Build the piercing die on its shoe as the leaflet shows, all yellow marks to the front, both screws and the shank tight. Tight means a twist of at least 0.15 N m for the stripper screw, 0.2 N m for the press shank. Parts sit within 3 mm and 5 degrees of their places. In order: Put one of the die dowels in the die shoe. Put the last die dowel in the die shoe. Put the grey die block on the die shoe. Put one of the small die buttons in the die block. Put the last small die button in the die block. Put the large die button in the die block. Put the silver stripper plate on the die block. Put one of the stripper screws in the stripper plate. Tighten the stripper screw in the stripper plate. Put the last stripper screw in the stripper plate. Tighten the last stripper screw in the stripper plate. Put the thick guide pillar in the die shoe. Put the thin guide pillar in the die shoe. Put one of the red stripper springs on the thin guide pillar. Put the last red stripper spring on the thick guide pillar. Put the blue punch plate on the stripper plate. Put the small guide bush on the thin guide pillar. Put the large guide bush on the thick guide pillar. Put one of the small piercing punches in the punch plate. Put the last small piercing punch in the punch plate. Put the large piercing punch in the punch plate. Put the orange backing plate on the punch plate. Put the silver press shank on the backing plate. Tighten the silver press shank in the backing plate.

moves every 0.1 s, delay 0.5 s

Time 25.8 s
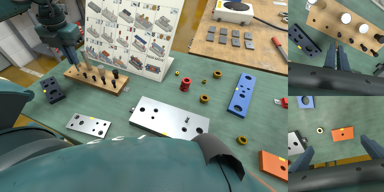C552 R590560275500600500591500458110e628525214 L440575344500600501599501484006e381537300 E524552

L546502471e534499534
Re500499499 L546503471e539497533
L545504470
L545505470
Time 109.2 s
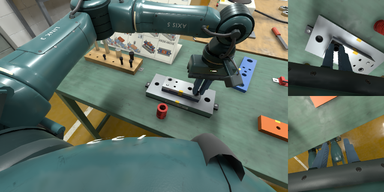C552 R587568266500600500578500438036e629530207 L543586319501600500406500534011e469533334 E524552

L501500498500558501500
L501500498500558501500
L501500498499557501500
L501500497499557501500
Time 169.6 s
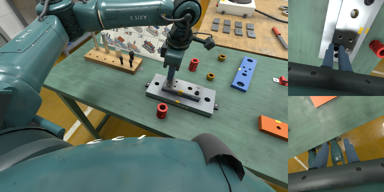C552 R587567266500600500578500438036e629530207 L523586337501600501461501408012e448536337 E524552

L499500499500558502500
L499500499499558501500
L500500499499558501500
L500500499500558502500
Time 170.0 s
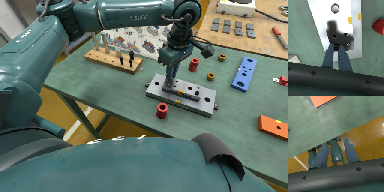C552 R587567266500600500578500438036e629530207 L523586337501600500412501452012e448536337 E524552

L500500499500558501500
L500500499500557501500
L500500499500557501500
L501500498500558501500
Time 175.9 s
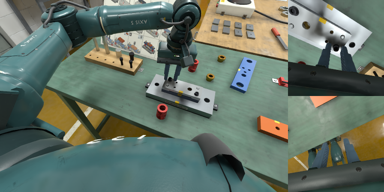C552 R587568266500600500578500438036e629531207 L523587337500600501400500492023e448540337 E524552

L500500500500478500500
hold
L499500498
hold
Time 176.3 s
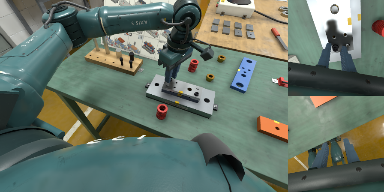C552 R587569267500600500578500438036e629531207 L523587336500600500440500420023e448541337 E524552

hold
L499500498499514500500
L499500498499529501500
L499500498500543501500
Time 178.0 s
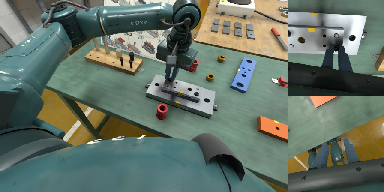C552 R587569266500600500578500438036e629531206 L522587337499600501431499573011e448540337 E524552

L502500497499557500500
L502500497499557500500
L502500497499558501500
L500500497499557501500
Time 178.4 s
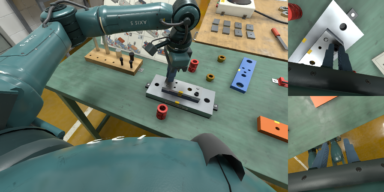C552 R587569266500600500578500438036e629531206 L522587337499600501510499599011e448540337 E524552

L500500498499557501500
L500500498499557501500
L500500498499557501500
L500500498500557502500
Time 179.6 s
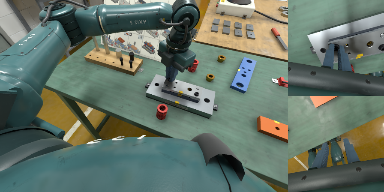C552 R587569266500600500578500438036e629531206 L523587337500600501544500410010e448539337 E524552

hold
L500500500500500500500
hold
hold
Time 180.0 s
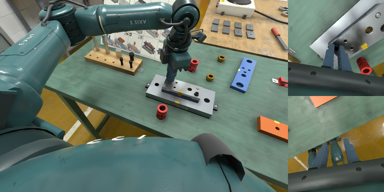C552 R587569266500600500578500438036e629531206 L522587337501600501522501402010e448539337 E524552

hold
L500500500500500500513
hold
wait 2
L500500500500499500500
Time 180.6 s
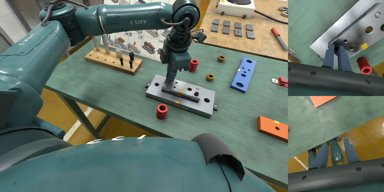C552 R587569267500600500578500438036e629531207 L522588337500600500521500402010e448539337 E524552

L500500499500489500500
L501500498500476500500
L501500498500462499500
L500500499500451499500
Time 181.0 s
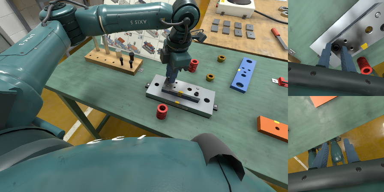C552 R587569267500600500578500438036e629531207 L522588337500600500521500402023e448539337 E524552

L500500500500446499500
L500500501500445499500
L500500500500444499500
L500500500500444499500
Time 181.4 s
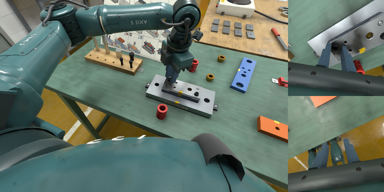C552 R587569267500600500578500438036e629531207 L523588336500600500553500415023e448539337 E524552

L500500500500445499500
L500500500500445499500
L500500500500444499500
L500500500500444499500
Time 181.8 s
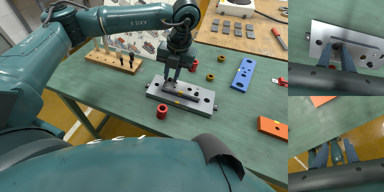C552 R587569267500600500578500438036e629531207 L523587336500600501598500482023e448540337 E524552

L500500500500445499500
L500500500500445499500e500499500
L500500500500444499500
L500500500501444499500
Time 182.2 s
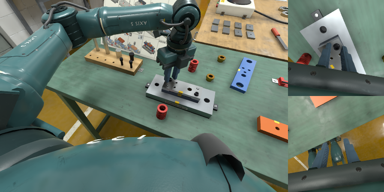C552 R587569267500600500578500438036e629531207 L523587336500600501578499562023e448541337 E524552

L500500500500445499500
L500500500500445499500
L500500500500445500500
L500500499500445499500
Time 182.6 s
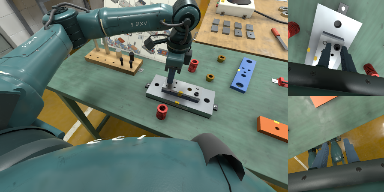C552 R587569267500600500578500438036e629531207 L523588336500600500505500600023e448541337 E524552

L500500500500444499500
L500500500500444499500
L500500500500444499500e500500500
L500500500500445499500
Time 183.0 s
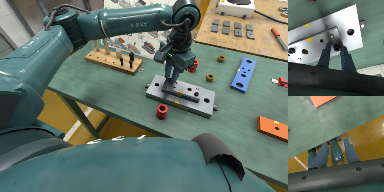C552 R587569266500600500578500438036e629531206 L523588336500600501429499570023e449542337 E524552

L500500500500453500500
L500500500500464500477
L500500500500479500500
hold
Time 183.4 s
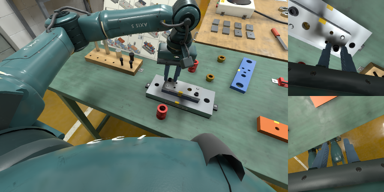C552 R587569266500600500578500437036e629531206 L523588336500600500400500503023e448543337 E524552

L500500499500499500500
hold
L499500499
hold
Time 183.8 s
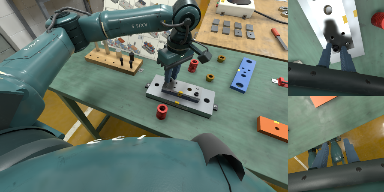C552 R587569267500600500578500437036e629531206 L523588336500600500419500441013e449544337 E524552

hold
L499500499500514500500
L499500499500528501500
L499500499500541501500
L499500499500551501500
L500500499499555501500
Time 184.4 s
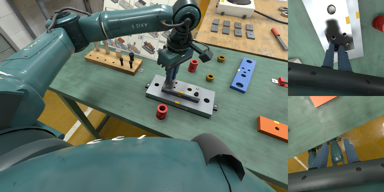C552 R587569266500600500578500438036e629531206 L523588337500600500420500440010e449544337 E524552

L500500499500555502500
L501500500500555501500
L501500499500556501500
L501500499500556501500
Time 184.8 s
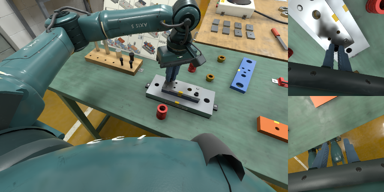C552 R587569266500600500578500438036e629531206 L523588336500600501400500495010e448543337 E524552

L502500499499554501500
L502500499499545501500
L502500498500535500500
L502500498500526500500
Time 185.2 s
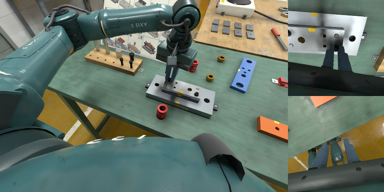C552 R587569266500600500578500438036e629531206 L522588337500600501430499571010e448542337 E524552

L503500498499520500500
L503500497499519500500
L503500497499518499500
L503500497499518499500
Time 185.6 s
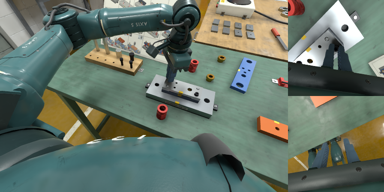C552 R587569266500600500578500438036e629531206 L522588337499600501490499600010e448541337 E524552

L502500497499518499500
L502500497499518500500
L502500497499518500500
L502500497499519500500
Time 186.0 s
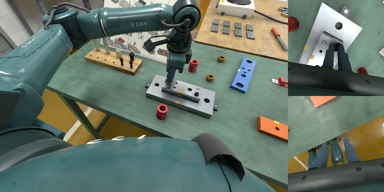C552 R587569266500600500578500438036e629531206 L522588337499600501520499598010e448541337 E524552

L502500496499519500500
L502500496499518500500
L502500496499518500500
L502500496499518500500
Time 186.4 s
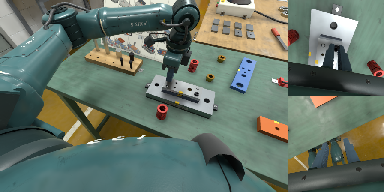C552 R587569266500600500578500438036e629531206 L522588337500600502545499589010e448541337 E524552

L502500496499518500500
L502500496499518500500
L502500496499519500500
L502500496498519500500
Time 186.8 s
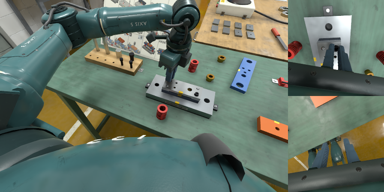C552 R587569266500600500578500438036e629531206 L522588337500600502568499573010e448541337 E524552

L502500495498518500500
L501500495499518500500
L501500495499518500500
L501500495498518500500
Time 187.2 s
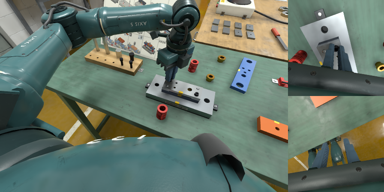C552 R587569266500600500578500438036e629531206 L522588337500600502586499551010e448541337 E524552

L501500495498518501500
L501500495498519501500
L501500495499519500500
L501500495499518500500
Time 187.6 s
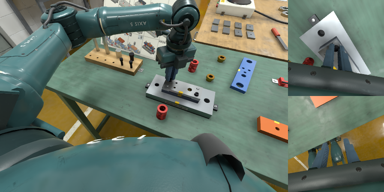C552 R587569266500600500578500438036e629531206 L522588337501600502596499526010e448540337 E524552

L500500495498518501500
L500500495498514501500
L500500495499509500500
L500499499500496500500
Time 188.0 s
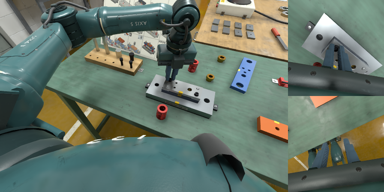C552 R587569266500600500578500438036e629531206 L523588337501600502600499499010e448540337 E524552

hold
hold
hold
hold
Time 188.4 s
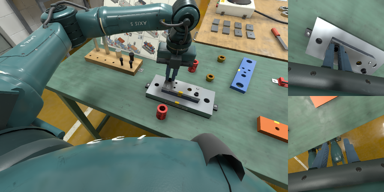C552 R587569266500600500578500438036e629531206 L523588337501600502598500480010e448540337 E524552

L500500500500505500500
L500500500500511500500
L500500500500514500500
L500500500500515501500
L500500500500515501500
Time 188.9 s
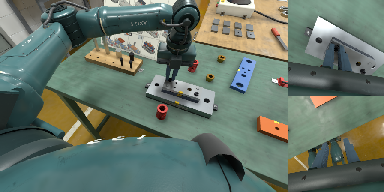C552 R587569266500600500578500438036e629531206 L523588337500600502599500485010e448540337 E524552

L500500500500514501500
L500500500500509500500
hold
hold
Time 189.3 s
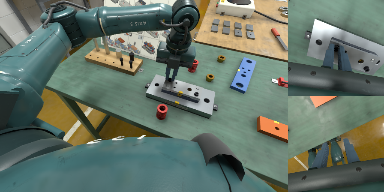C552 R587569267500600500578500438036e629531206 L523588337501600502595500468010e448540337 E524552

L499500500500501500512
hold
L500500500
hold
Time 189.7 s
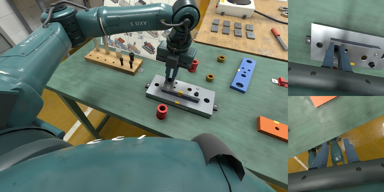C552 R587569267500600500578500438036e629531206 L523588337501600502590500456011e448540337 E524552

L500498500
L496489503500499500500
L491479507500498500500
L479476516500497500500
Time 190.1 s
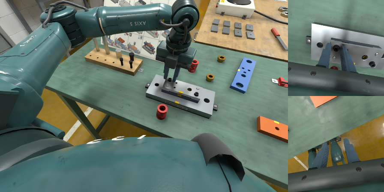C552 R587569267500600500578500438036e629531206 L523588337501600502589500455023e448540337 E524552

L467477526500496500512
L461480531499495500500
L459483532499495500500
L459486532500495501500
L459488532500495501500
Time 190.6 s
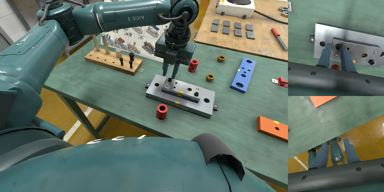C552 R587569267500600500578500438036e629531207 L520582340501600502590500457023e443537337 E524552

L459489532500495500500
L458489533500495500500
L458490533500495500500
L458491532500495501500
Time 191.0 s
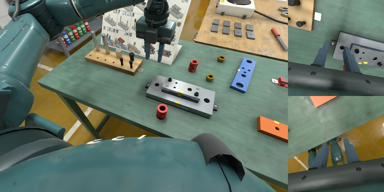C552 R587569267500600500578500438036e629531206 L502573353501600501593500464035e429534335 E524552

L458491533500495501500
L458492533500495500500
L458495533500495500500
L460499531500495501500
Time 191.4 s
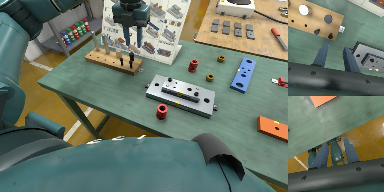C552 R587569267500600500578500438036e629531206 L484568368501600501596499471035e420533332 E524552

L469505524500496501500
L480510516
L490508508
hold
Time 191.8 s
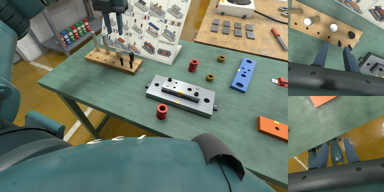C552 R587569267500600500578500437036e629531206 L465565383501600500598499478035e416531330 E524552

L501500500501499500500
hold
hold
hold
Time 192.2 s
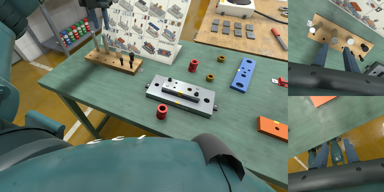C552 R587569266500600500578500438036e629531206 L453568392500600500599499483035e416532330 E524552

hold
hold
L501500500
hold
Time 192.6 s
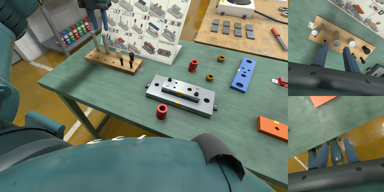C552 R587569267500600500578500438036e629531206 L453568392500600500599500484035e415532330 E524552

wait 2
L501507500
L501515501
L500520501499500500500
L500521500
L500518500
L500513500
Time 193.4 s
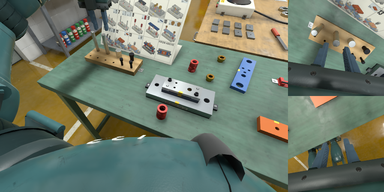C552 R587569267500600500578500438036e629531207 L454568392500600501599500484035e415532330 E524552

L500507500
hold
hold
L500500500500501500465
